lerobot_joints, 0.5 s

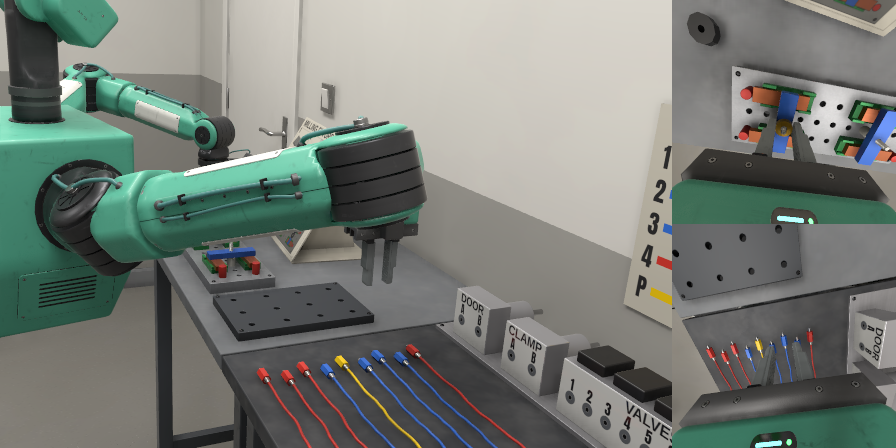R joints 130 61 -125 118 -73 82 -28, 492 -320 135, 0 0 -100, 98 -20 0, 26. L joints 111 55 -112 123 97 -80 53, 477 247 68, 0 0 -100, -20 -98 0, 24. Torso joints 600. Base. Camera -220 -1151 549, 57 77 -29, 81 -58 6
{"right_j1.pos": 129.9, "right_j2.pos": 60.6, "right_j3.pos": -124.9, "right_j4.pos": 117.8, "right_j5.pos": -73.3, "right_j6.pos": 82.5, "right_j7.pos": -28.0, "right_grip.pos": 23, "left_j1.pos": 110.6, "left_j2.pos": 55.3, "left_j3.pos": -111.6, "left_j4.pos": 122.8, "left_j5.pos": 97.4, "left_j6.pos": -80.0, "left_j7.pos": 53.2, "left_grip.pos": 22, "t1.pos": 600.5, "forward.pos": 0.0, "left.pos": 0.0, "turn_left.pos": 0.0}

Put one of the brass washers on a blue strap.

{"right_j1.pos": 129.9, "right_j2.pos": 60.6, "right_j3.pos": -124.9, "right_j4.pos": 117.8, "right_j5.pos": -73.2, "right_j6.pos": 82.5, "right_j7.pos": -28.1, "right_grip.pos": 23, "left_j1.pos": 110.6, "left_j2.pos": 55.4, "left_j3.pos": -111.6, "left_j4.pos": 122.9, "left_j5.pos": 97.4, "left_j6.pos": -80.1, "left_j7.pos": 53.2, "left_grip.pos": 36, "t1.pos": 600.2, "forward.pos": 0.0, "left.pos": -0.1, "turn_left.pos": 0.0}
